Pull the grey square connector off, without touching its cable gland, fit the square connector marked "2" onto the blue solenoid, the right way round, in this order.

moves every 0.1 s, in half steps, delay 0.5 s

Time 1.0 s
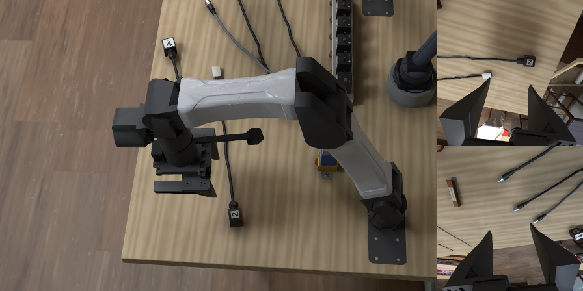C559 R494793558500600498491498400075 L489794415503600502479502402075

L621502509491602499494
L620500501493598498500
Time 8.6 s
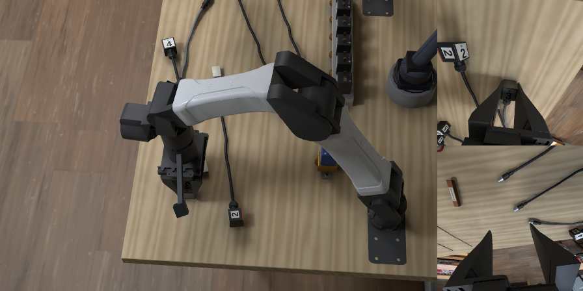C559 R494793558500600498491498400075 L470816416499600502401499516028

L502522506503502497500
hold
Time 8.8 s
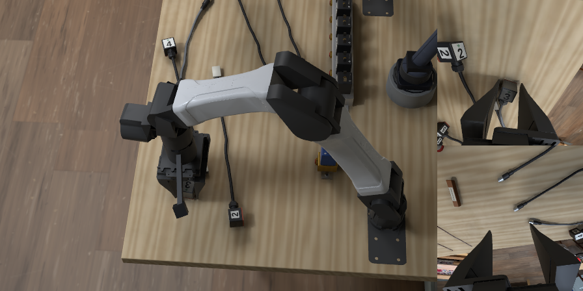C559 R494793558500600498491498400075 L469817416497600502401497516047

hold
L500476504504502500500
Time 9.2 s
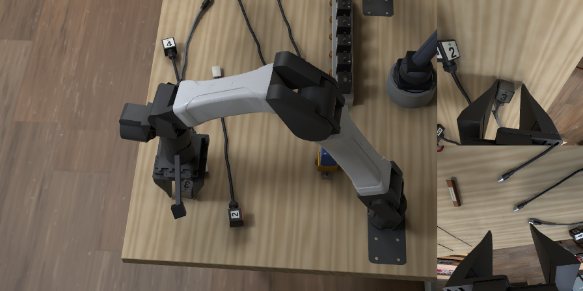C559 R494793558500600498491498400075 L467817417495600503401495516047

L535390502506486487497
L558412499505478474497
L583448494501474459492
L608482486499470447500
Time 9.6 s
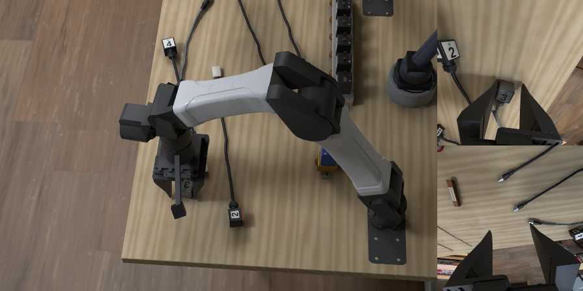C559 R494793558500600498491498400075 L468816417496600502401496516047

L623498481498468439492
L631510480497466435500
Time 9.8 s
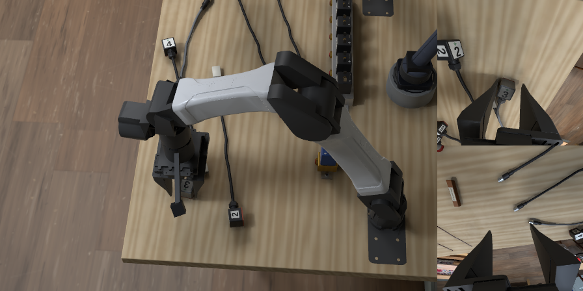C559 R494793558500600498491498400075 L468812417497600503401497515044

L632514482495466436500
L619504487495468448500
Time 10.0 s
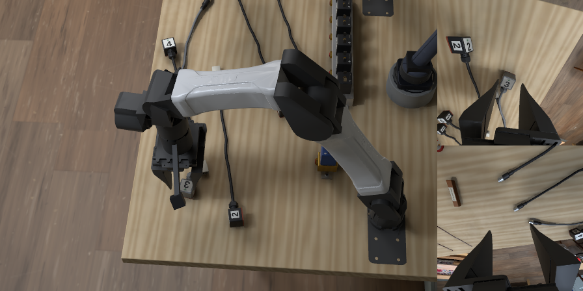C559 R494793558500600498491498400075 L470806417501600503401501511036

L606496492498472460500
L580492497
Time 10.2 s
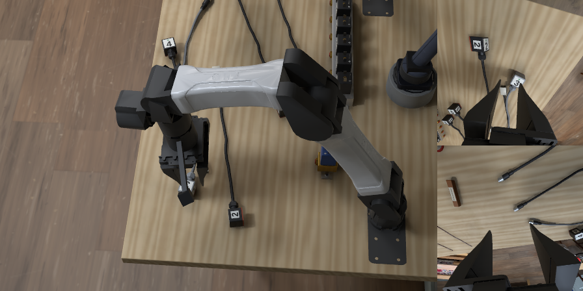C559 R494793558500600498491498400075 L477805416512599503401512506028

L551486500
hold
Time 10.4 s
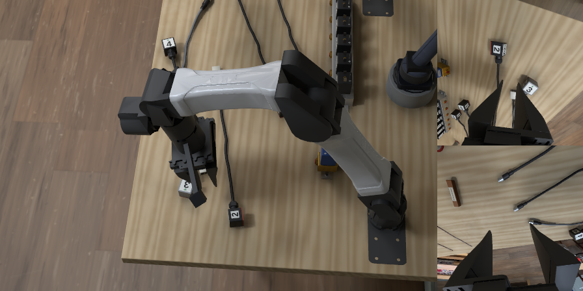C559 R494793558500600498491498400075 L484805414523597503403523499028

hold
hold
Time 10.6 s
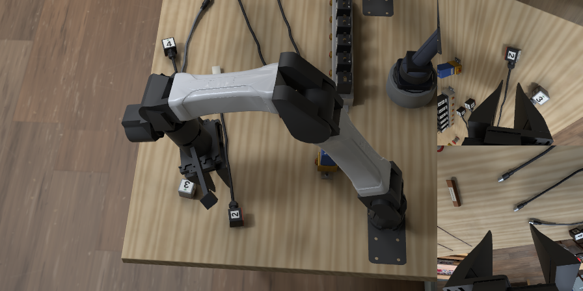C559 R494793558500600498491498400075 L493807413534594503406534492028

L508510486500502496500
L488538475499510496500
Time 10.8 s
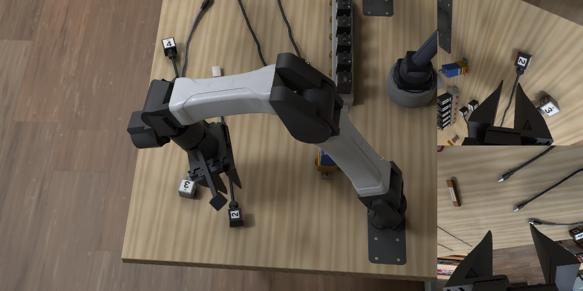C559 R494793558500600498491498400075 L494807413536593504407536490028

L482554464500516496500
L481566462500520496500
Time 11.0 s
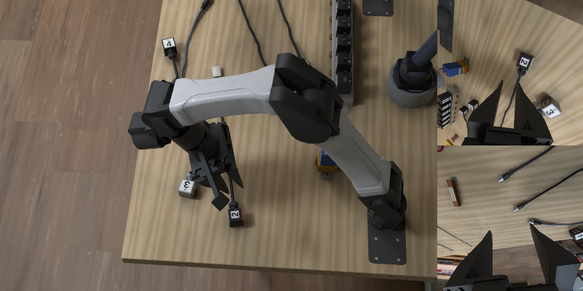C559 R494793558500600498491498400075 L494807414536593504407536490028

L487572471500520496500
L497568486
L504558500502508499500
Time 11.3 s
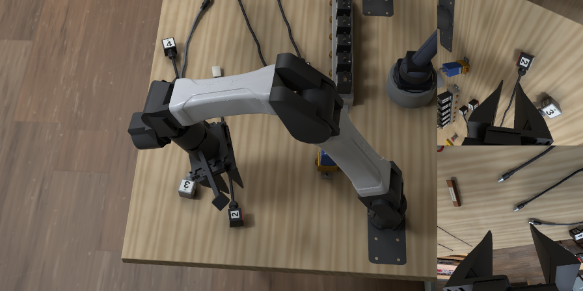C559 R494793558500600498491498400075 L494808413536593504408537490028

L508548510504500499500
L505540509
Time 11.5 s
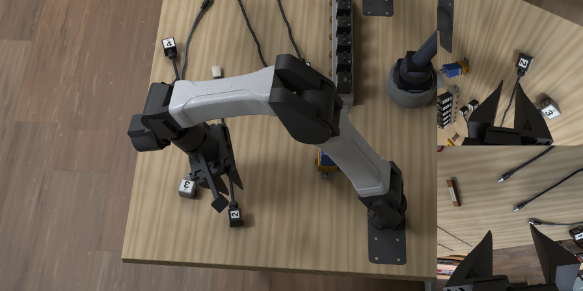C559 R494793558500600498491498400075 L494809412537593504408537492028

hold
hold
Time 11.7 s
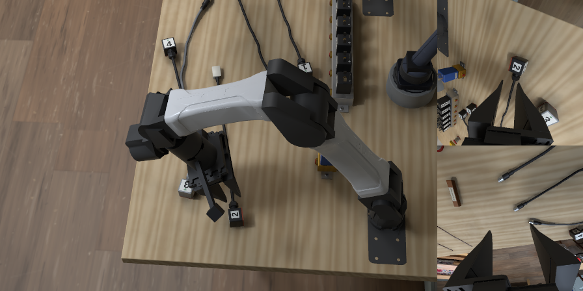C559 R494793558500600498491498400075 L493814410539592503408539495028

hold
hold
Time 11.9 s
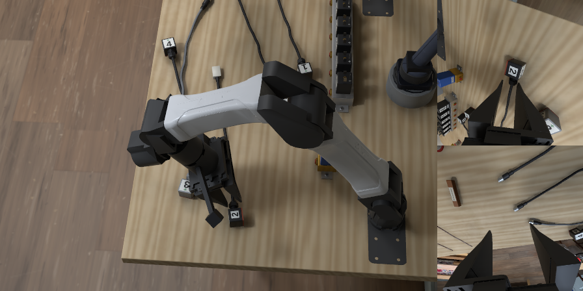C559 R494793558500600498491498400075 L494816410539592503408539497028

L507520506
hold
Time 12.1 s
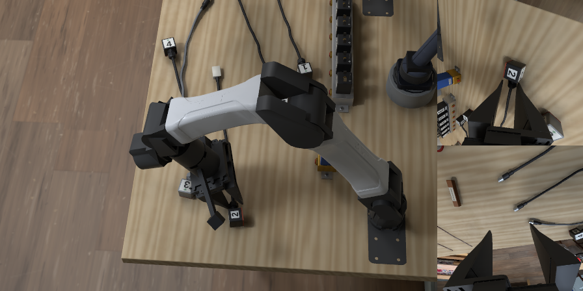C559 R494793558500600498491498400075 L494818410539592504408539497028

hold
L507520506502498495472
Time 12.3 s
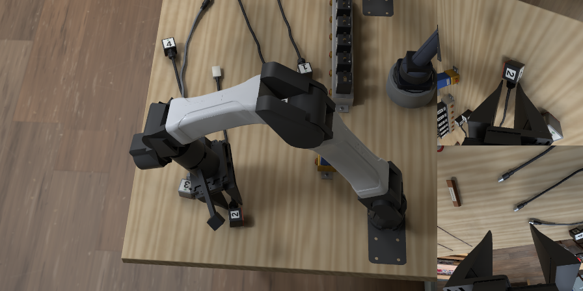C559 R494793558500600498491498400075 L493818410538593504407538497028

hold
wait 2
L504510505501498504500
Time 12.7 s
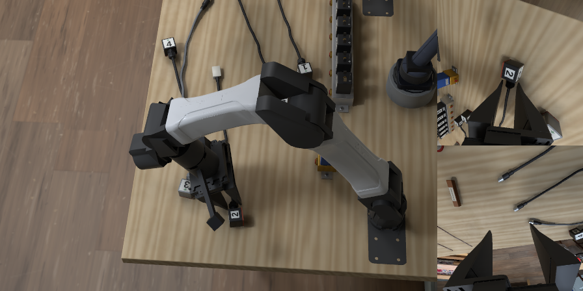C559 R494793558500600498491498400075 L493818410538593504407538497028

L496492501498500518500
L494480500495500532500
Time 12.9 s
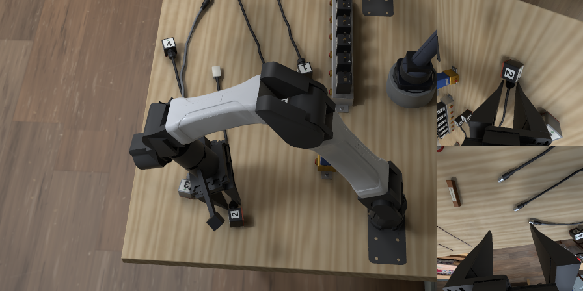C559 R494793558500600498491498400075 L493818410538593504407538497016

L492474501494500547500
L484474502495500560500
L479476502495498566500
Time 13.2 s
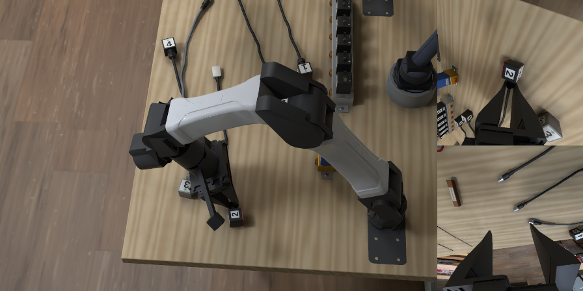C559 R494793558500600498491498400075 L493818410538593504407538497015

L476482499496496568500
L471490498496496568500
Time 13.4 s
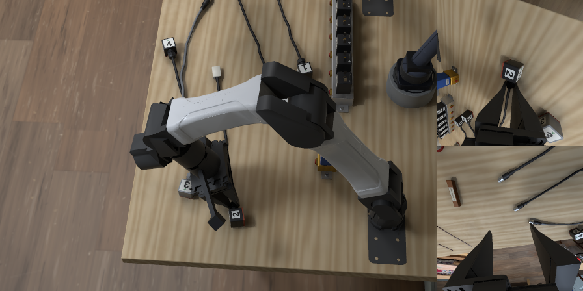C559 R494793558500600498491498400075 L495818410536593504407536497015

L467494498497496570500
L465492498497496570500
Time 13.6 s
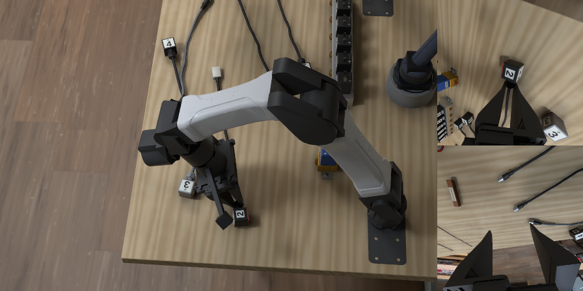C559 R494793558500600498491498400075 L496816411527596503404527497015

L464490501497496572500
L464490501499494571500
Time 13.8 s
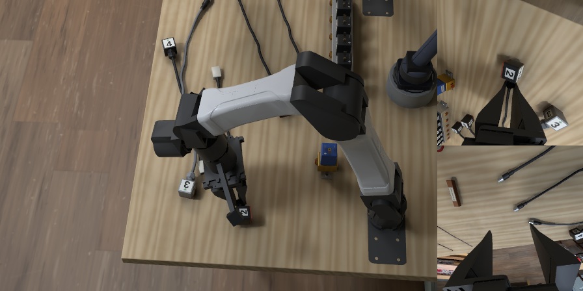C559 R494793558500600498491498400075 L497814411514599502401514497015

L462494502500494573500
L461498504502494572500
